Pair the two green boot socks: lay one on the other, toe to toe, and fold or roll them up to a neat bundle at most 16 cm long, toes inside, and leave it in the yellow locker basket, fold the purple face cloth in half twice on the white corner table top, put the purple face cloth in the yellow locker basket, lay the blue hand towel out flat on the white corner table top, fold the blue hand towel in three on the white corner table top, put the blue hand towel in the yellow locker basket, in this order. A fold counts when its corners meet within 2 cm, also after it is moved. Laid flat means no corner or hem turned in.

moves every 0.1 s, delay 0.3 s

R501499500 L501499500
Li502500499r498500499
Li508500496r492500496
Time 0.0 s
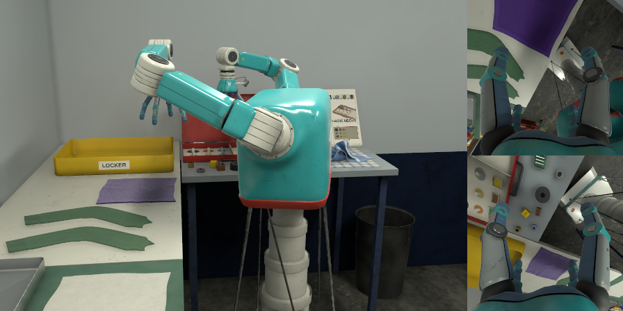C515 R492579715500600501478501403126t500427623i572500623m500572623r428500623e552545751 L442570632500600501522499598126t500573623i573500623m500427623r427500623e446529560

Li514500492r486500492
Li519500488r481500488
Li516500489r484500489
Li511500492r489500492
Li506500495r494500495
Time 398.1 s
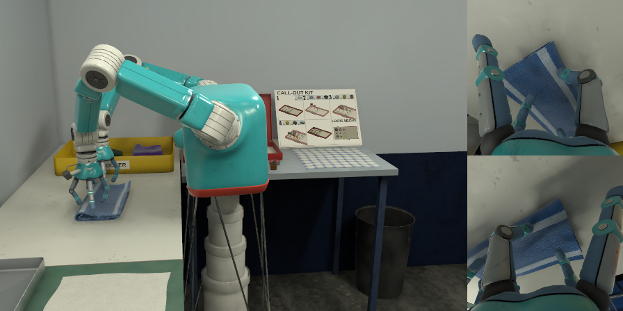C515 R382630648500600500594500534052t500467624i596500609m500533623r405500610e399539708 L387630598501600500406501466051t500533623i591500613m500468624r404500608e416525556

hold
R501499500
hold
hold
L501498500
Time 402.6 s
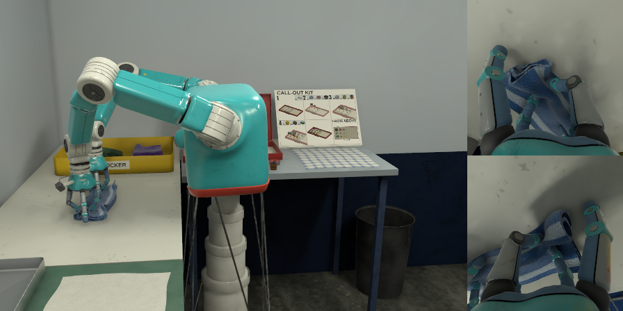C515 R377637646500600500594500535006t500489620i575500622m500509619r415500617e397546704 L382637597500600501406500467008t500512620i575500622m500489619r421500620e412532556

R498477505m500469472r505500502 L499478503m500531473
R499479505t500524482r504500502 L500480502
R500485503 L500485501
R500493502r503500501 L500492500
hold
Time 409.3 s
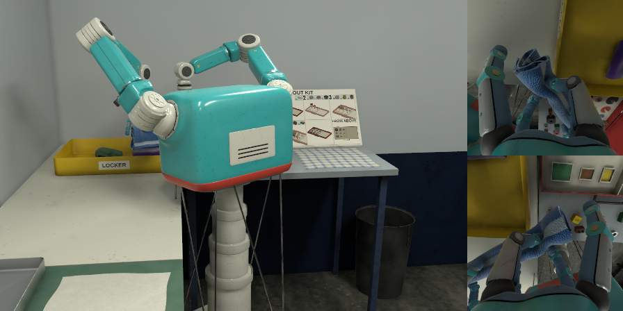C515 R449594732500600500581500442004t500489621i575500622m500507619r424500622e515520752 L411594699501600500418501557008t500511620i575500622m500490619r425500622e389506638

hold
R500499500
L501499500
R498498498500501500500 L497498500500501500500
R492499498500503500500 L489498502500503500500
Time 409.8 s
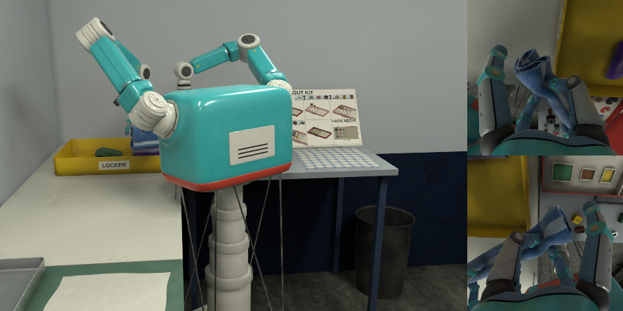C515 R448594732500600500581500442004t500489621i575500622m500507619r424500622e515520753 L411594699501600500418500558008t500511620i575500622m500490619r425500622e389506639

R483500497500507500500 L476499507500507499500
R474499496500510500500 L464499511500511499500
R468498495500513500500 L456498513500513500500
R465499494500514500500 L453499514500514501500
R464500494500514500500 L452499515501514501500
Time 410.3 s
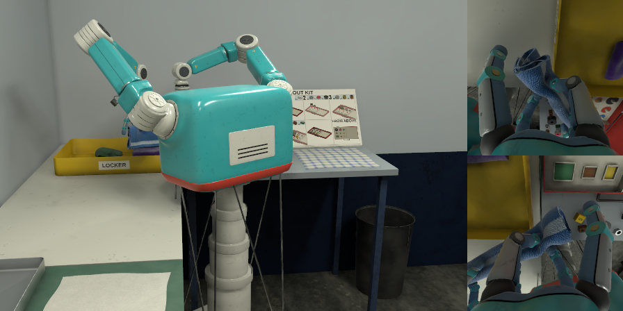C515 R445594731500600500578500438004t500489621i575500622m500507619r424500622e512520751 L406594701501600500421501562007t500511620i575500622m500490619r425500622e386509638

R463500494500515500500m500471473 L452500516501515500500
R461501493501515501500 L453501516500515500500
R460503493501515501500 L453502516500515500500
R461503493500514500500 L454502516500515501500
R462503493500514500500 L455502516500515501500
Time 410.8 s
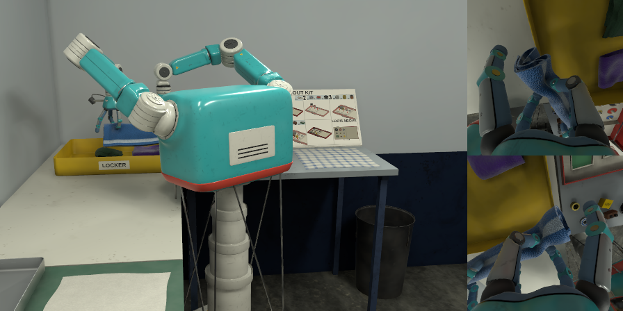C515 R424594728500600500558500419004t500489621i575500622m500506618r424500622e491526740 L378595710501600500441501581007t500511620i575500622m500490619r425500622e376522641

R469502494500512500500 L464502514501512500500
R479501497500508500500 L476501509501508500500
R489499498500504501500 L487499504501505501500
R497498499501502501500 L495497501
hold
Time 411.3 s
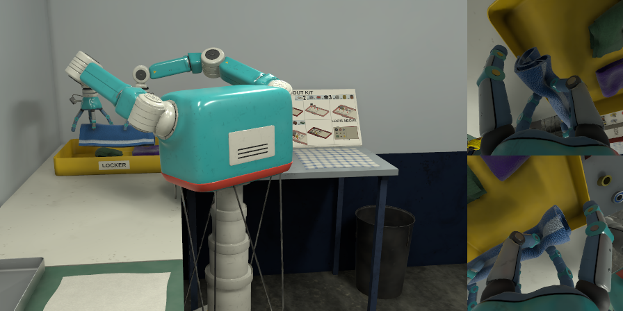C515 R406597725500600500538500408004t500489621i575500622m500506618r424500622e478534729 L357597718501600499461501592007t500511620i575500622m500491619r425500622e375534648

R501498499500500500500
hold
hold
hold
hold
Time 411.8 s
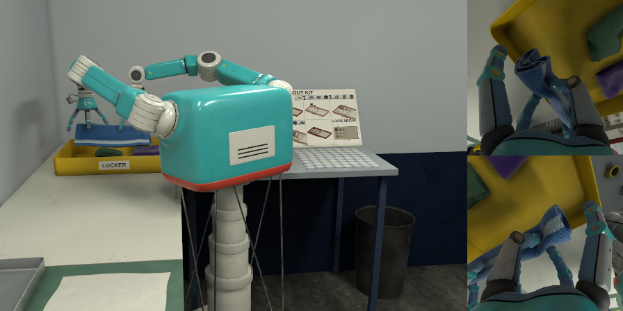C515 R403597724499600500535501406004t500489621i575500622m500506618r424500622e475536726 L353597719501600500465500593007t500511620i575500622m500491619r425500622e376536650

R501499500
hold
hold
hold
hold
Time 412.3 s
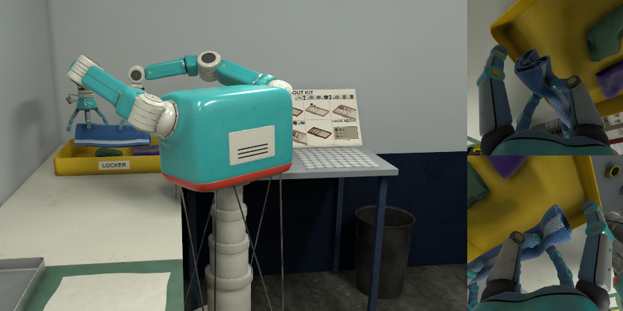C515 R403597724499600500535500406004t500489621i575500622m500506618r424500622e475536727 L353597719500600500464500593007t500511620i575500622m500491619r425500622e375536650

hold
R501504499 L500504499
R501511499 L501512499
R502522499 L501522499
R503531499500500500500 L501530499500500500500
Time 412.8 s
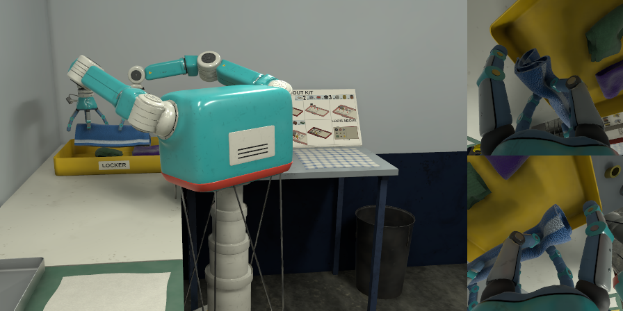C515 R403597724499600500535500406004t500489621i575500622m500506618r424500622e475536727 L353596719500600500464500593007t500511620i575500622m500491619r425500622e375536650

R503536499 L501535499e498514504
R502536500 L500536500
R501534504500500501500 L500534504502500501500
R501531509 L499530508504500503500
R501526514501500503500 L499525513506501505500
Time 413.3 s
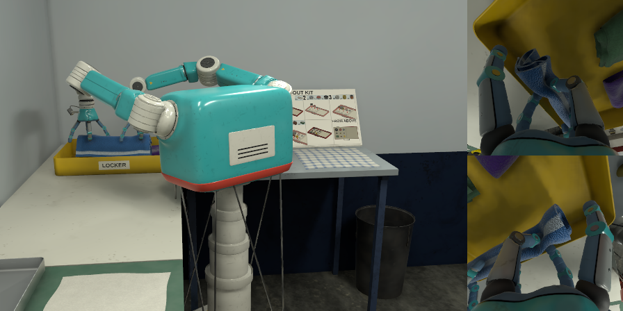C515 R403610725499600500535501406004t500489621i575500622m500506618r424500622e474542729 L354610719501600500464500593007t500511620i575500622m500491619r425500622e374541651

R500521516502500504500 L499521515508501505500
R500517514501500503500 L499518513508500505500
R500515511501501502500 L499516510506500504500
R500510507 L499511506t500476482m500530474
R501506504500500501500 L499506503502500501500
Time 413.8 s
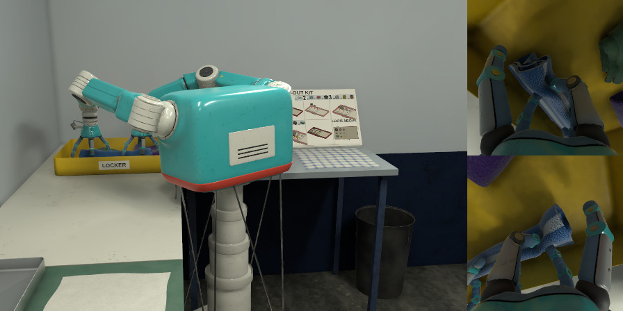C515 R403626730495600501536503407004t500489621i575500622m500506618r424500622e474551732 L353626724495600508464491593007t500512620i575500622m500491619r425500622e374549654

R500502503t500525481 L499502502
R500499503t500524482m500473475 L499500502
R500498502t500522484m500475478 L498498503
R500498503t500521485m500476480 L498497503t500478484m500528478
R500499503t500516490i505500498m500482487r495500498 L498497503t500483489m500522485
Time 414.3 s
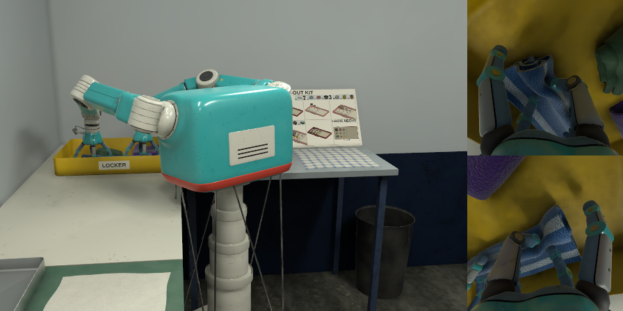C515 R402631734493600502536504407003t500489621i575500622m500506618r424500622e474555733 L353632728492599514464484592007t500512621i575500622m500491618r424500622e375553655

R500499503t500503498i514500492m500499499r486500493 L498498503t500485490m500519487
R500498503t500494502i516500490m500512505r484500490 L499498503t500489494i505500498m500513493r495500498
R499498503t500492502i514500491m500514505r487500491 L499498502t500500499i512500494m500499500r488500494
R499498502t500489502i511500492m500517504 L499498502t500508502i516500491m500488504r485500491
R499498502t500494501i506500496m500513502 L499498503m500488504
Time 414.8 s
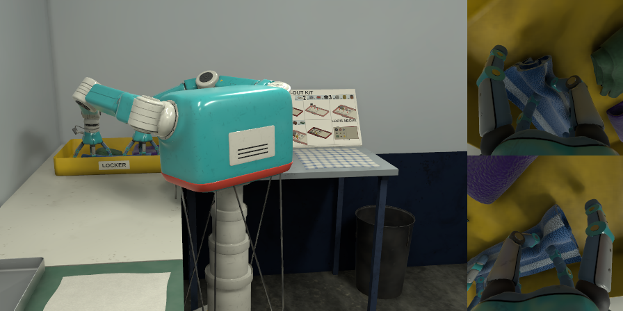C515 R401631736493600502535504407007t500487622i583500618m500507619r416500618e474556733 L352632730492599514464484592008t500513621i575500622m500491619r424500622e376555657

R499498503t500494500i503500497m500515501r496500496 L500498503t500512501i509500493m500484503r492500494
R499498503t500498499m500511500 L500498503t500506501m500490502r492500494
R499498502t500495499i501500499m500512499 L500498503t500508500i503500497m500488501
R499498503t500496500i503500497m500507499 L499498503t500503500i502500498m500492500
R500499503t500493501i503500497m500502500 L500498503t500506499m500489499
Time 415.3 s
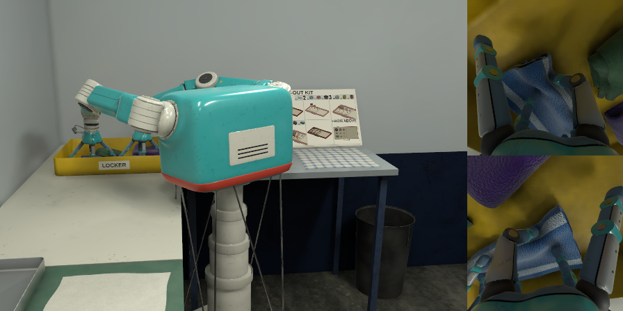C515 R401631738493600502535504407035t500477624i596500609m500525624r410500614e474557732 L351632732492599514465484592029t500522623i592500613m500479623r410500613e377557659

R500499502t500495500i503500497m500498500 L500498503t500504500m500496499
Rt500497500 Lm500500499
R500498500 Lm500503500
hold
Rm500499500
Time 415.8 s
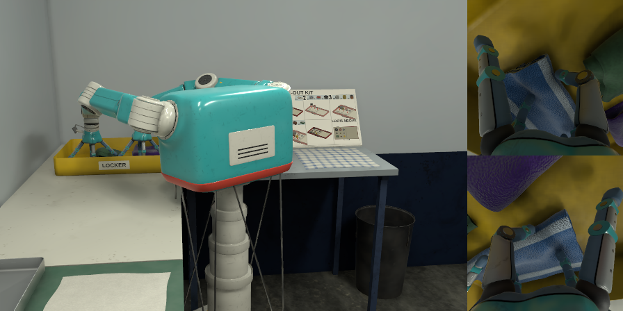C515 R400631739493600502535504407051t500469623i594500611m500534623r410500614e473558732 L350632734492599514465484592052t500531623i590500614m500465623r405500610e379559661

hold
R501497500t500499500 L500497499t500501500m500500501
R501494500 L500493499m500499500
R500487500 L500486499
R500479499 L500477499
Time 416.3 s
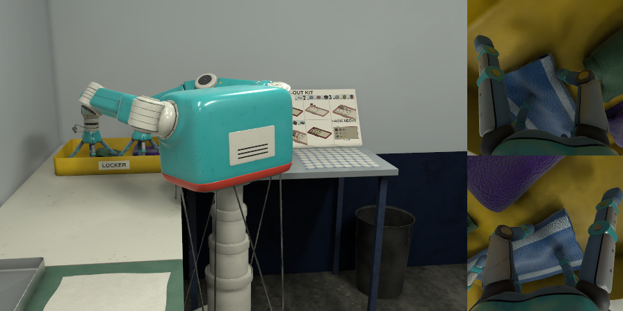C515 R400631739493600502535504407050t500468623i594500611m500532623r410500614e473558732 L350632734492599514465484592050t500532623i590500614m500468623r405500610e379559661

R501470499 L501469499
R501463500 L501462500
R504458499 L503457497m500501500
R511456499 L506455490
R521457497e521460512 L511456481
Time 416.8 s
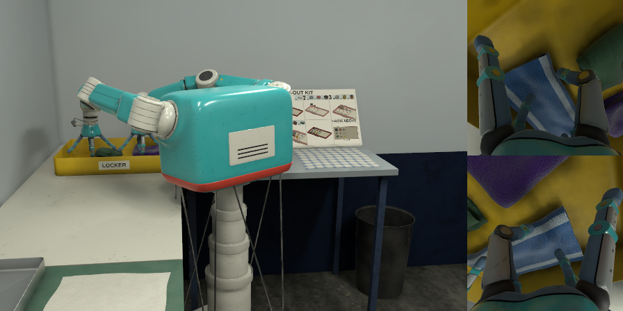C515 R400623739493600502535504407051t500467623i594500610m500532623r410500614e474553732 L350623734492599514465484592052t500533623i590500614m500467623r405500610e379554659

R533462495 L516462471e489457467
R541466495 L520467464e491456462
R544469495 L523469462
R545470494 L523470462
R544471494 L522472462
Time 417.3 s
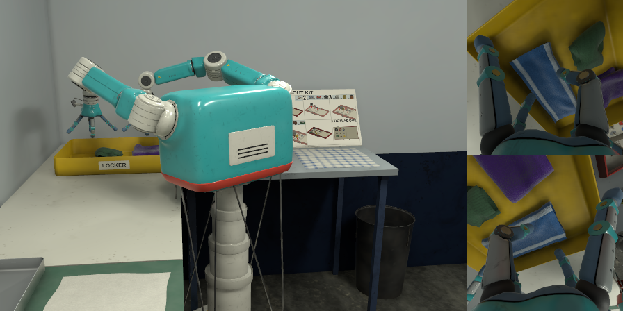C515 R409601738493600502535504407051t500467623i594500610m500532623r410500614e484534738 L354601726491599514465484592051t500533623i590500614m500468623r405500610e375535649

R537475495 L520476467
R526482497500500499500 L514482476
R515490498 L508489487
R506495499 L503495494
R502498499
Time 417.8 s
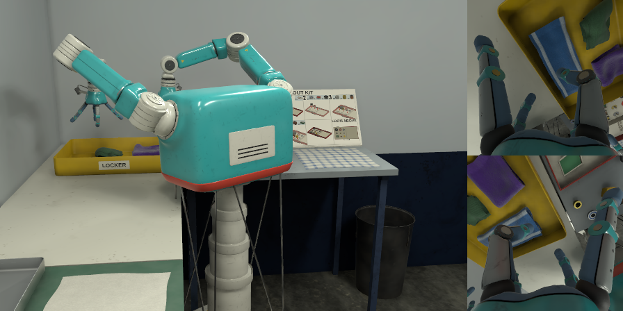C515 R431587736492600502535505406051t500467623i594500610m500532623r410500614e505517745 L366587707491599514465484592051t500533623i590500614m500468623r405500610e373518628

hold
hold
hold
hold
L501499500501500500500
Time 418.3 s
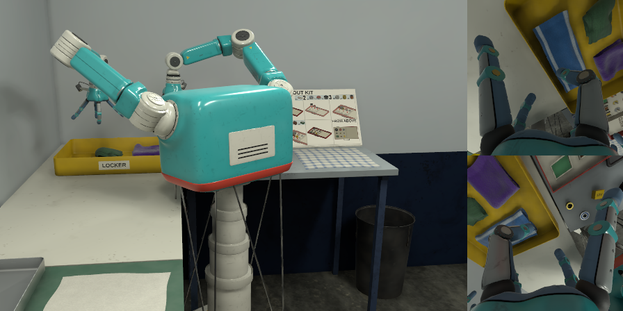C515 R435584736493600502535504407051t500467623i594500610m500532623r410500614e508515746 L368584703492599514465484592051t500533623i590500614m500468623r405500610e373516625

hold
hold
L500498499
hold
hold
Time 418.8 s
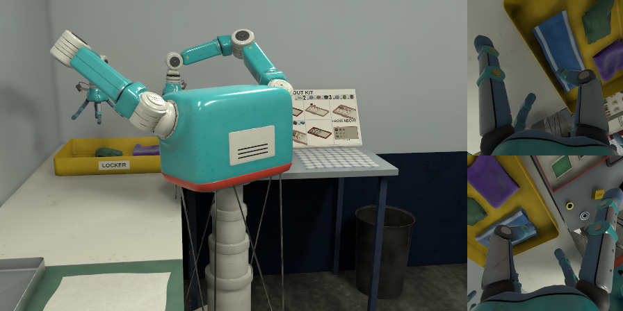C515 R435584736493600502535504407051t500467623i594500610m500532623r410500614e508515746 L368584704492599514465484592051t500533623i590500614m500468623r405500610e373516625

hold
hold
hold
hold
hold
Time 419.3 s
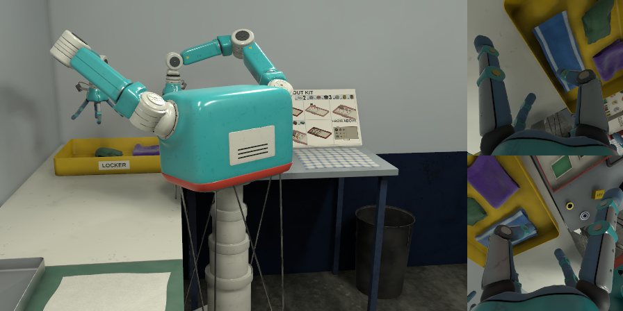C515 R435584736493600502535504407051t500467623i594500610m500532623r410500614e508515746 L368584703492599514465484592051t500533623i590500614m500468623r405500610e373516625

hold
hold
hold
hold
hold
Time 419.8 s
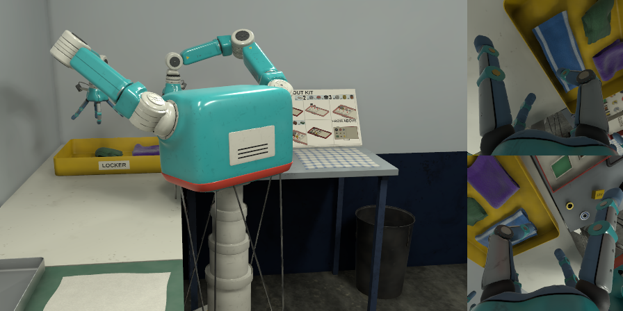C515 R435584736493600502535504407051t500467623i594500610m500532623r410500614e508515746 L368584703492599514465484592051t500533623i590500614m500468623r405500610e373516625

done
